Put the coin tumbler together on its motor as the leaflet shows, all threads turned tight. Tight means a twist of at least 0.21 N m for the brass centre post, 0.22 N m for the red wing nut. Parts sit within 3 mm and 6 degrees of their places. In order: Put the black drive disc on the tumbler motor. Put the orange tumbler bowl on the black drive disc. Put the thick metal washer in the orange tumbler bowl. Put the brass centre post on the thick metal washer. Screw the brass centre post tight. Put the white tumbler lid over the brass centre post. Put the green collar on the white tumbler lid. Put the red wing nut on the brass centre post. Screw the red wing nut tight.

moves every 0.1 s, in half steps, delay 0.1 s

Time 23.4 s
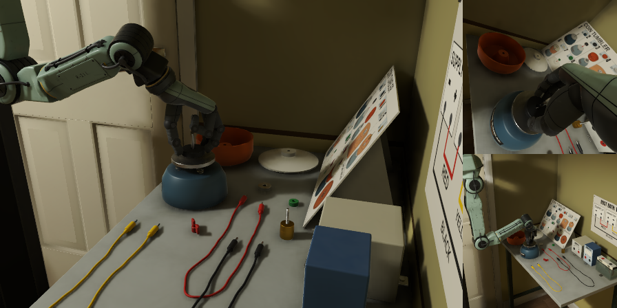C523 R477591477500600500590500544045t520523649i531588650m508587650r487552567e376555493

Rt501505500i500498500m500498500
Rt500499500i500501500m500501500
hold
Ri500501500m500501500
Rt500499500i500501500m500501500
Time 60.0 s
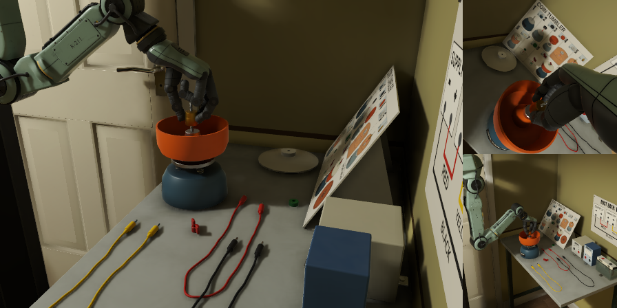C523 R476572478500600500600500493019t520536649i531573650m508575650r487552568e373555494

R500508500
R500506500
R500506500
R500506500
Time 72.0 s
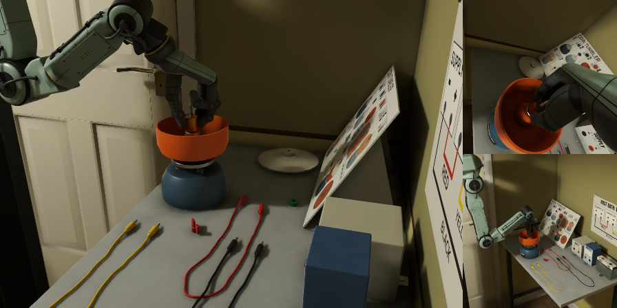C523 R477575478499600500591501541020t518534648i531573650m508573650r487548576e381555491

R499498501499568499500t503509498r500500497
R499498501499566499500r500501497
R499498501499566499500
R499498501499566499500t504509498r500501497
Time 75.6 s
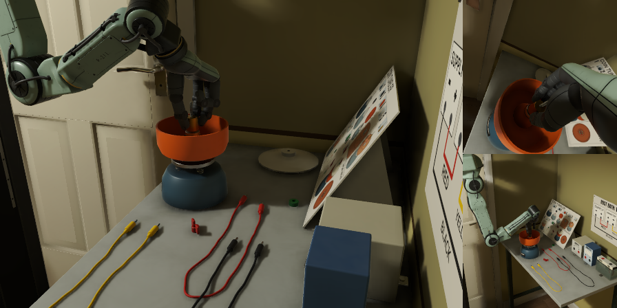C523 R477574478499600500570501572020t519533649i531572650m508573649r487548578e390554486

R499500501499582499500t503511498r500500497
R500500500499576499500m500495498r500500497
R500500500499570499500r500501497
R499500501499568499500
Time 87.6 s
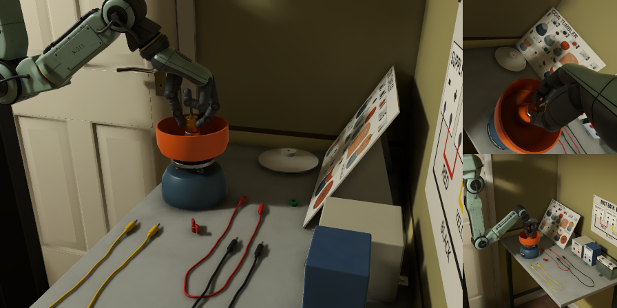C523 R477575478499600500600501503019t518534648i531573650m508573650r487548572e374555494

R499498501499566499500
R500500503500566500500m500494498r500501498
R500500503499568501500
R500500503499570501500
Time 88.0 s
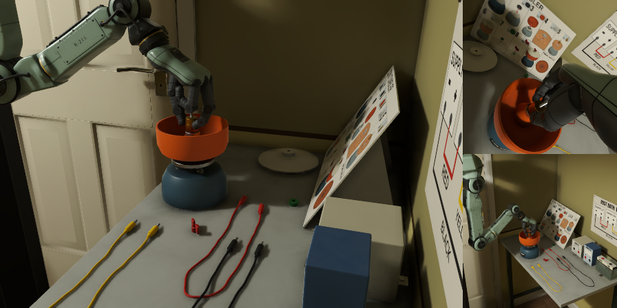C523 R477575477500600501589501454019t519535649i531573650m508573650r486550569e371555494

R500500503499572501500r500502499
R500500503499578501500
R500500503499580501500t502509498m500495498r500501499
R502498504499554501500t501504499i499498499m500498499r500499500
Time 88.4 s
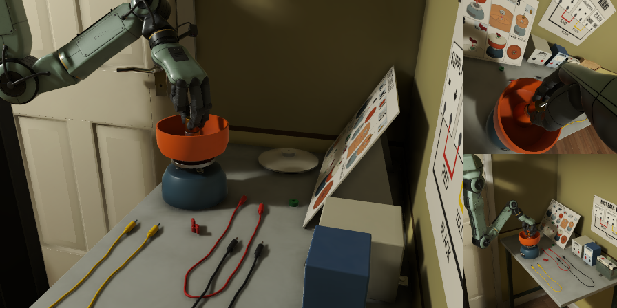C523 R476575477500600500551500414019t519535649i531573650m508573650r486552568e381555494

R503498503499516501500t500499500i500501500m500501500
R501500501501472501500r500499501
R500500503501434501500t501499500i500501500m500501500
R499500501500420500500t500499500i500501500
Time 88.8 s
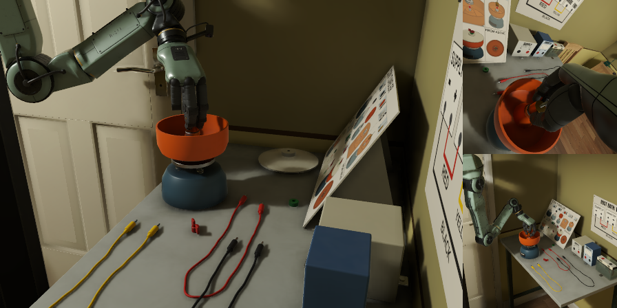C523 R477575477500600500538500407022t519533649i531575650m508575650r486551568e384555495

R500500500500424500500t500497500i500502500m500502500
R501500501500428500500t500496500i500506500m500506499r500499502
R501500501501430499500t500498500m500507499r500499506
R499500501501434499500t500501500i500504500m500504500r500498508
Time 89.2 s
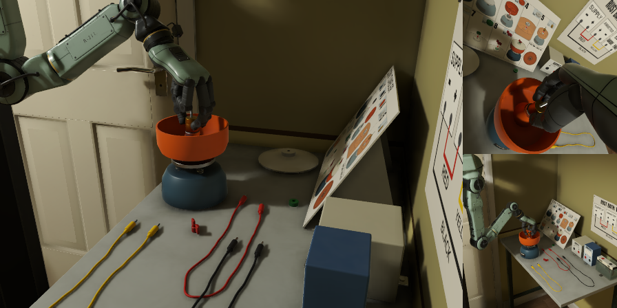C523 R477574478499600500582501443027t519531649i531577650m508577650r486550569e373555494

R500500500501434499500i500501500r500499507
R500500500500434500500t500501500r500499505
R500500500500434500500r500500503
R500500500503432500500r500500502
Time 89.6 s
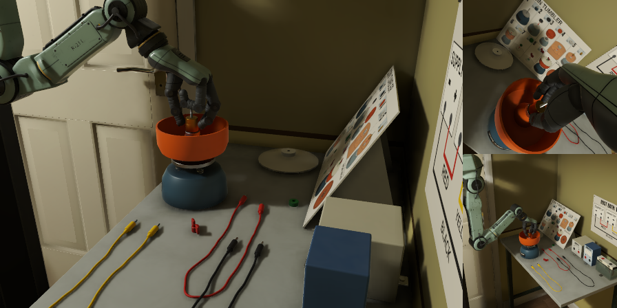C523 R477574478499600499600501491031t519531649i531581650m508581650r487548577e372555494

R501502499503428500500
R500502497501424501500r500500501
R499500499501420501500t500503500i500496500m500497500
R500500500501414501500t500505500i500494500m500494500
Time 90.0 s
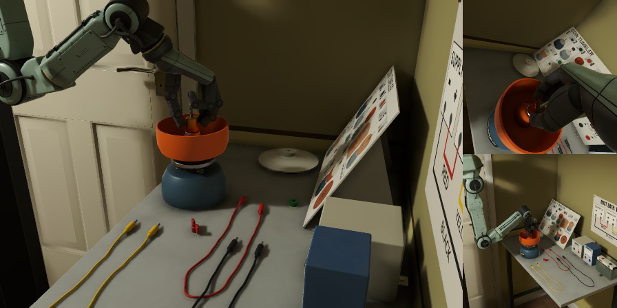C523 R477575478500600499589500545031t519531649i531581650m508581650r487548579e381555491

R501500499500420503500t500505500i500494500
R501500499500454503500t500500499i499493500m500494500
Rt500499500i499493500m500494500
Ri500498500m500494500
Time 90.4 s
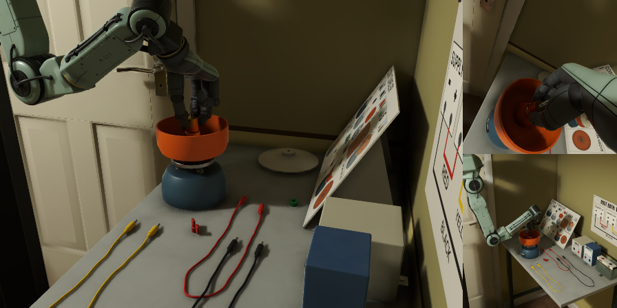C523 R477574477500600499555500584022t520534649i531575651m508575650r487548580e394553484

Rt500502500i500497499m500499499
R499500499501512501500t500508498i499496498m500499498r500500499
R499500499501548501500t501512497i499494498m500497498r500500496
R497500500500580500500t501509498i499495499m500497499
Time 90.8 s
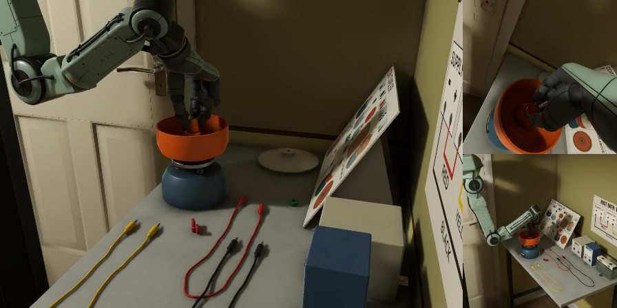C523 R477574478499600500557500582021t520533649i531573651m508573650r487548580e394553484

R499498501499586499500m500497499r500500496
R499500501499582499500t502508498i499494498m500496498r500500497
R499500501499576499500t503510498m500495498r500500497
R499500501499570499500i499494498r500500497
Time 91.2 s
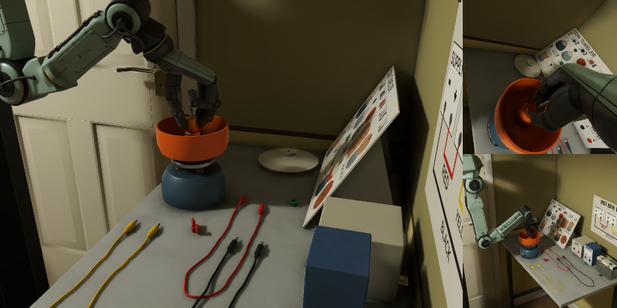C523 R477575478499600500594501534020t518534649i531573651m508573650r487549575e379555492

R499500501499566499500r500501497
R499498501497566500500r500501497
R499498501499566501500m500495498r500501497
R500500503500566500500
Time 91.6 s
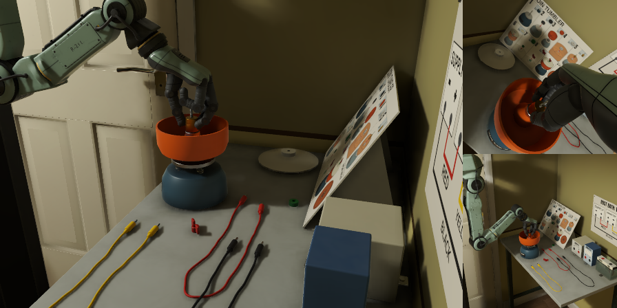C523 R477575477499600500598501482019t519535649i531573651m508573650r487549571e371555494

R500500503499568499500r500501498
R500498503497570500500
R500500503499570501500
R500500503499576501500t503510498i498493498r500501499
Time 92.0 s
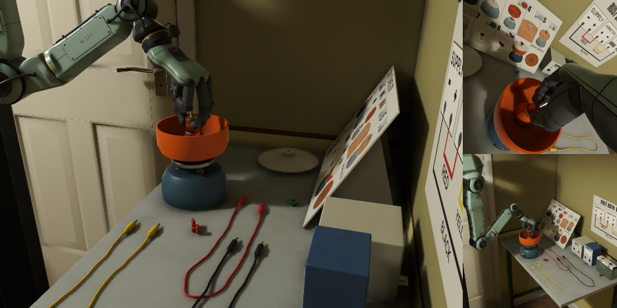C523 R477575477500600500576500435019t519535649i531573651m508573650r487550568e374555494

R500498503499582501500
R500498503499564501500t502505499i499496499m500497499
Rt499500500i501500500m500499500r500499501
R501498501501486501500t500499500m500501500
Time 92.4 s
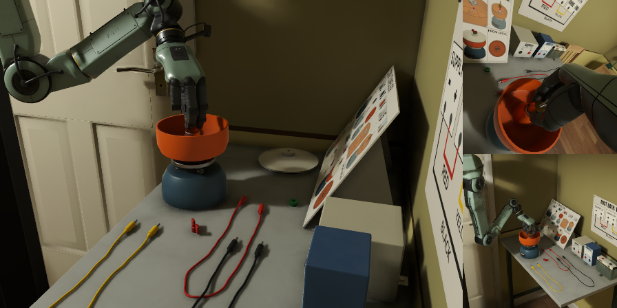C523 R476575477500600500532500405020t519535649i531574651m508573650r486551568e386555495

R501500501501444501500t500499500i500501500
R500500503501422501500t500499500m500501500
R499500501500424500500t500499500i499502500m500501500
R500500500501428499500t500495499i500505499m500505499
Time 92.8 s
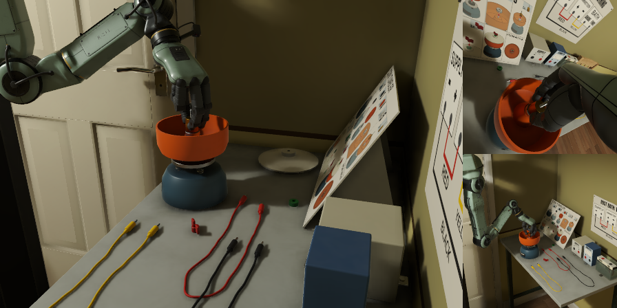C523 R477574478499600500561501420023t519533649i532575651m508575651r487550569e379555494

R500502503501430499500t500497500i500508499m500507499r500499505
R499500501501432499500i500505499r500499506
R500500500500434500500t500502500m500502500r500498508
R501500499500434500500i499499500r500499506
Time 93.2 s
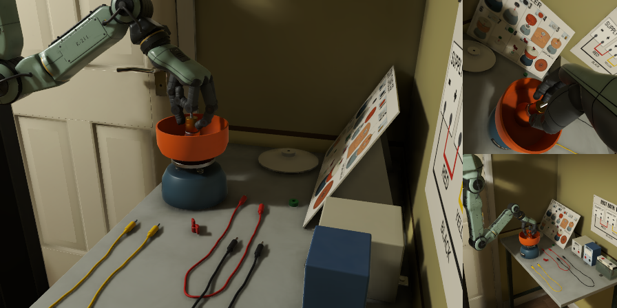C523 R477574478499600500593501463033t519530649i531582650m508582650r487549572e371555494

R500502500501434499500m500499500r500500505
R500500500501434499500r500500503
R500500500501430501500
R500500500501426501500
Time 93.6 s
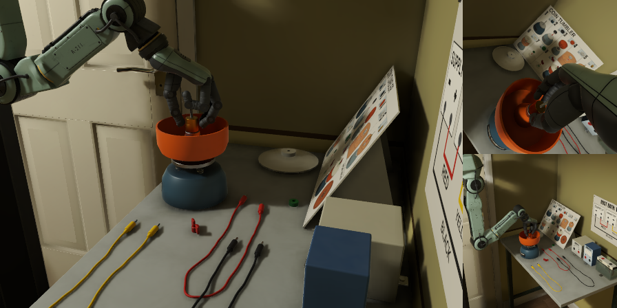C523 R477574478500600499599500513030t519532648i530581650m508581650r487549579e375555494

R501500499501422501500i500499500m500499500
R501502499501414501500t500504500i500495500m500495500
R500500497501412501500
R499498499501444501500t500499500i500495500m500495500
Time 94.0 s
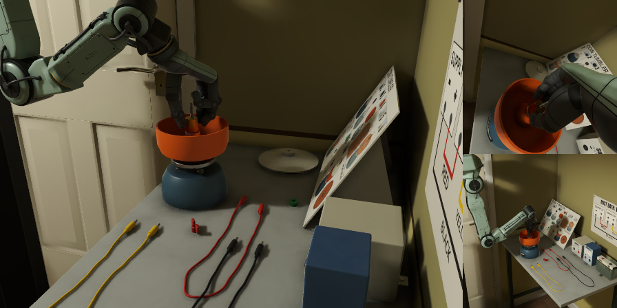C523 R477575478500600499574500567029t519532648i530579650m508580650r487548580e388554487

R500498500501480501500i500495500m500495500
Ri500495500m500495500
R499500501500500503500i500501500m500495500
Rt500501500i500499500m500500499
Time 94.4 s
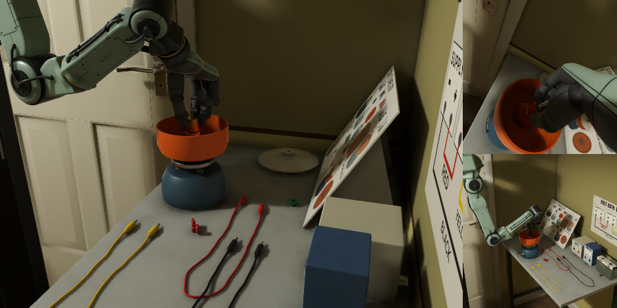C523 R477574478500600500554500584023t519531648i531574650m508574650r487548580e394553484

R500502497501506501500t501506499i500497499m500499499r500500499
R499502499500538500500t501509498i499494498m500497498r500500496
R500500500499572501500t501506499i499496499m500497499
R499500501499584499500r500500496
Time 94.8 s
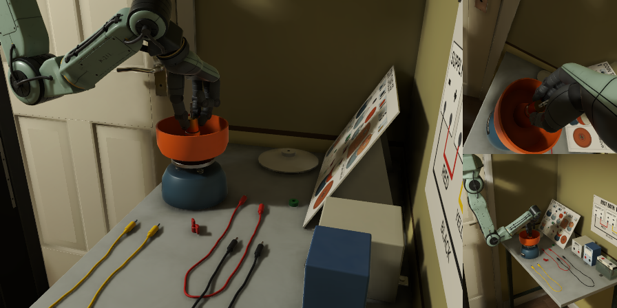C523 R477575478499600500564500577021t519533648i531573650m508573649r487548578e392554485

R499500501499584499500t502506499m500497499r500500497
R500500500499580499500t502507499i500496499r500500497
R500500500499572499500t502508498i500495498m500496498r500500497
R499500501499568499500r500501497
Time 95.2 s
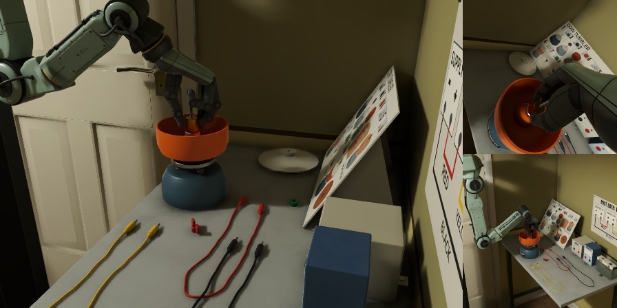C523 R477575478499600501597501524021t519533648i531573650m508573649r487548574e378555492

R499500501499566499500m500495498r500501497
R499500501499566499500r500501497
R500498500499566499500
R499498501497566500500r500501498
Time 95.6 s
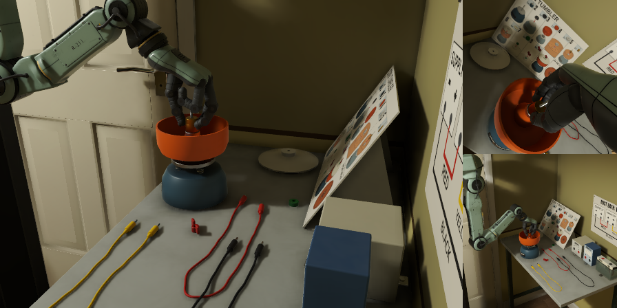C523 R477575477499600501596501473020t519534648i531573650m508574649r487549570e371555494

R500498503499570501500
R501498501500572500500
R501500501500574500500t502507499r500502499
R500498503499580501500
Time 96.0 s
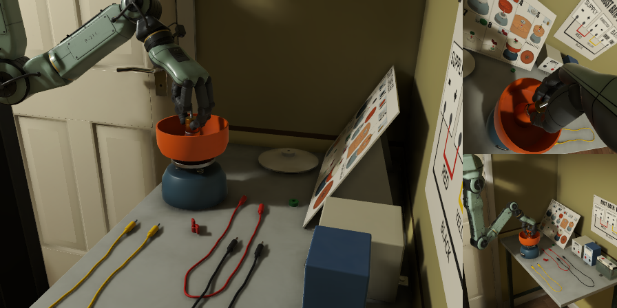C523 R477575477500600501570501428020t519534648i531573650m508573649r487550568e375555494

R500498503499574501500t502505499i499497499m500497499r500501500
R501498501499540501500t500501500i500499500m500499500r500499501
R501498501500498503500t500499500i500501500m500501500
R500500503501456501500
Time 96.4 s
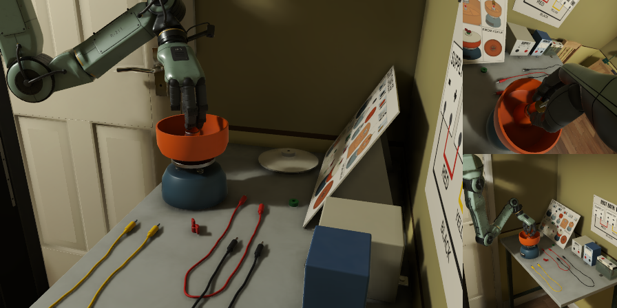C523 R477575477500600500529500404021t519533648i531573650m508574650r487552568e387555496

R500500503500426500500t500499500i500501500m500501500
R500500500500420500500t500498500i500501500m500501500
R500500500501426499500t500497500i500503500m500502500
R501500501501430499500t500498500
